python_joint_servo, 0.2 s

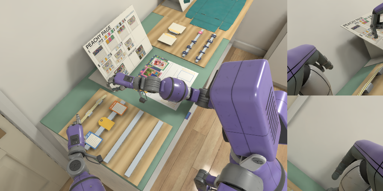R joints 76 23 -35 90 15 -40 27, 728 -83 112, 64 20 -74, 71 22 67, 9, tips 15 29 125, 15 63 126, 6 44 75, -10 40 66. L joints 109 50 -90 76 -8 14 90, 710 167 97, 51 -44 -74, -56 48 -67, 71, tips 15 12 123, 15 -103 125, 6 -44 75, -10 -40 66. Torso joints 363. Base. Camera 249 360 947, 31 -48 -82, -84 -54 0
right.servo_j([1.327, 0.400, -0.608, 1.576, 0.260, -0.706, 0.467])
right.gripper.move(0.009)
right.move_thumb(0.015, 0.029, 0.125)
right.move_index(0.015, 0.063, 0.126)
right.move_middle(0.006, 0.044, 0.075)
right.move_ring(-0.010, 0.040, 0.066)
left.servo_j([1.900, 0.872, -1.563, 1.322, -0.135, 0.248, 1.562])
left.gripper.move(0.071)
left.move_thumb(0.015, 0.012, 0.123)
left.move_index(0.015, -0.103, 0.125)
left.move_middle(0.006, -0.044, 0.075)
left.move_ring(-0.010, -0.040, 0.066)
torso.move(0.363)
base.move(0.000, 0.000, 0.000)

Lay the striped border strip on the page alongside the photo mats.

right.servo_j([1.327, 0.400, -0.609, 1.575, 0.260, -0.706, 0.467])
right.gripper.move(0.010)
right.move_index(0.015, 0.064, 0.126)
right.move_middle(0.006, 0.043, 0.075)
left.servo_j([1.899, 0.872, -1.562, 1.321, -0.135, 0.249, 1.562])
left.move_index(0.015, -0.106, 0.123)
left.move_ring(-0.010, -0.040, 0.065)
base.move(0.005, 0.020, -0.018)
